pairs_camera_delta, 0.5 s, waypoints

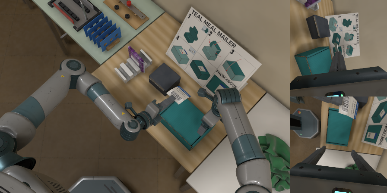R 265 106 1135, 1 37 93, 73 -64 25, 110. L 116 12 1216, 66 -44 61, 28 -60 -75, 0. Base. Camera 1333, -1 -37 -93

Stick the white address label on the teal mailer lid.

R: rotation rx=+0.0 ry=+0.1 rz=+0.0 | L: position x=+56 y=+103 z=-18 rotation rx=+0.0 ry=+0.1 rz=+0.5 grip=+1 | base forward=+0 left=+0 turn_left=+0.0
